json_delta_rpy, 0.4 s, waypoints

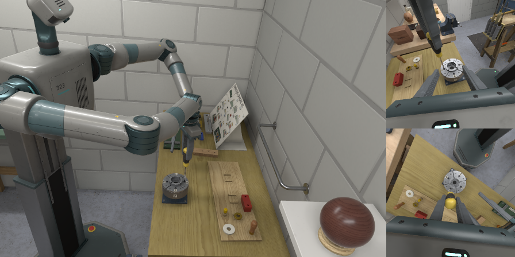R 524 202 252, 0 0 -100, -74 67 -1, 31. L 467 277 198, 18 -77 -61, -98 -22 0, 75. Camera 843 -751 1043, -25 80 -54, 93 35 8

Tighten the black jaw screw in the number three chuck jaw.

{"right": {"position": {"x": 0.2, "y": -0.1, "z": -3.1}, "rotation": {"roll": 0.0, "pitch": -0.1, "yaw": -57.3}, "grip": 0.17}, "left": {"position": {"x": -0.1, "y": 0.1, "z": 0.1}}}
